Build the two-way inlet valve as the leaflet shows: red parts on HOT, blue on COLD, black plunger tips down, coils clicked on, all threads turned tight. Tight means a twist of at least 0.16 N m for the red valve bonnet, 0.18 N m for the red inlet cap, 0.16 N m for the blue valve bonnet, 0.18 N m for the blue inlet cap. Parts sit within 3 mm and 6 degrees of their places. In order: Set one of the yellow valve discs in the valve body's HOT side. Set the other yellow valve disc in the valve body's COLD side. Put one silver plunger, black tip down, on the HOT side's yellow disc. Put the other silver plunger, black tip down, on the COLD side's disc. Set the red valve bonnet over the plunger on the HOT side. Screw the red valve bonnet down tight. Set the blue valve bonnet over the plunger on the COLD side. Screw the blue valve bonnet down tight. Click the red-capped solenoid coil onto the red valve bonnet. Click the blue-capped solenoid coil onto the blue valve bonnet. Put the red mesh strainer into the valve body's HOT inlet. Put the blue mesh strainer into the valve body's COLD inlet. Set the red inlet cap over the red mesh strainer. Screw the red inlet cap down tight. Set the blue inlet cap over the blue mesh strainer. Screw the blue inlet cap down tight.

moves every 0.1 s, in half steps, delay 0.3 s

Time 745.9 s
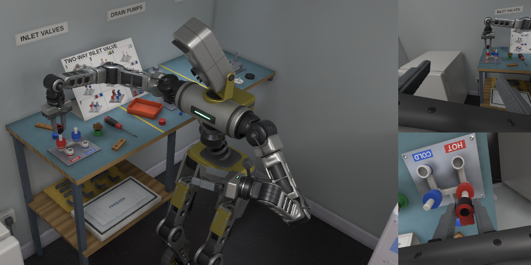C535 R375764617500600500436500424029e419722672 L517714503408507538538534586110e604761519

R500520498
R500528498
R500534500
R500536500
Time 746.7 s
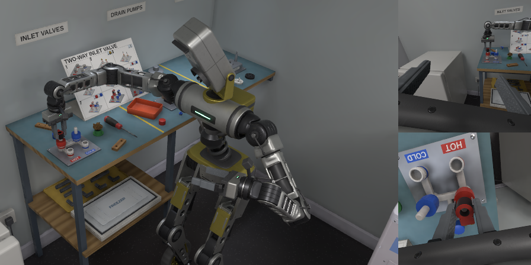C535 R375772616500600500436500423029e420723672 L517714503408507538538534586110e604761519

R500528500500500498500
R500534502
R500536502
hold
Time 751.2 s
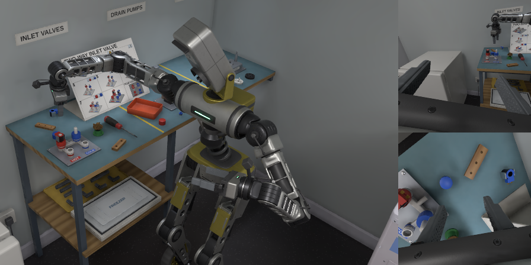C535 R365757649484596522471474592062e427712685 L517714503408507538538534586110e604761519

R486490549493590535500
R486490549491588535500e513490513
R486492545491580535500e511494511
R489494539492566529500e509496509
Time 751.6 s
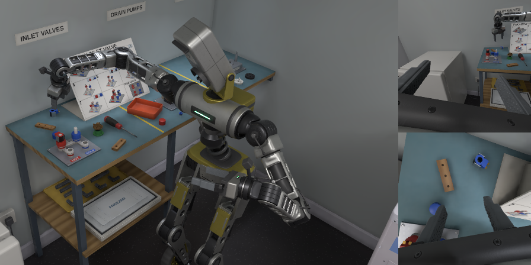C535 R362755659480593529532478592062e429710687 L517714503408507538538534586110e604761519

R492496527494548521500
R495498514497524512500
hold
hold
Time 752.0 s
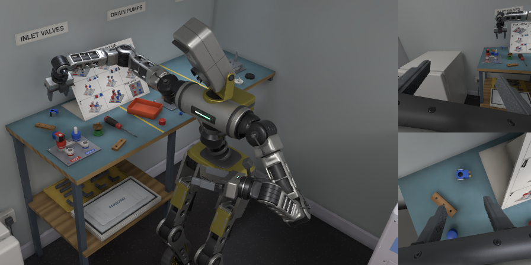C535 R359754668476590536580498559062e432708690 L517714503408507538538534586110e604761519

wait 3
R500500498
hold
R500500498
hold
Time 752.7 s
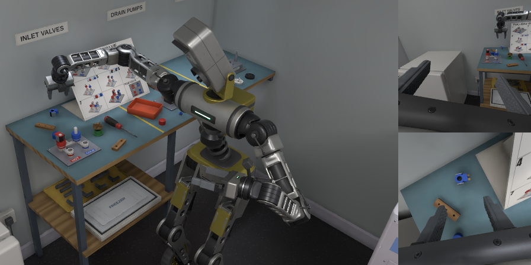C535 R359754669475590536582500557062e432708690 L517714503408507538538534586110e604761519

hold
R489526515
R478554528
R473572538500502500500
R471576541
R469576541
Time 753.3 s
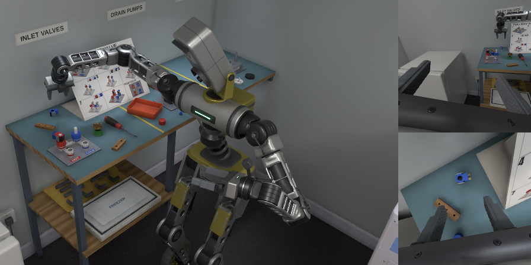C535 R358757670475590536582500557062e432708690 L517714503408507538538534586110e604761519

R471574539
R477566532
R482556526
R488546519
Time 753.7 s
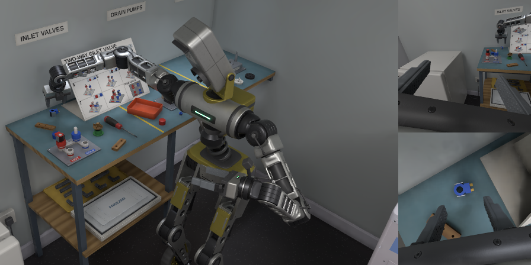C535 R352772678475590536583500556062e430710688 L517714503408507538538534586110e604761519

R491536515
R495520508
R498506502
hold
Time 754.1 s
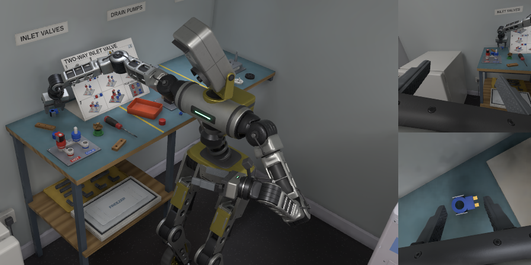C535 R348785684475590536582500557062e427715684 L517714503408507538538534586110e604761519

hold
R500498500500500500468
hold
hold
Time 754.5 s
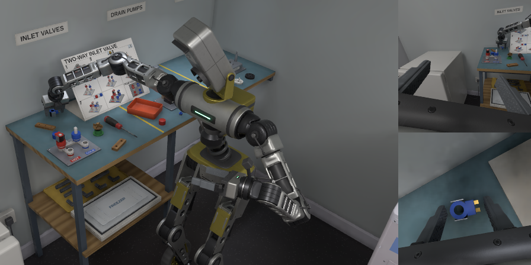C535 R347787685475590536582500557062e427715684 L517714503408507538538534586110e604761519

hold
R500494500
R502468498500498500500
R507440489498490496500
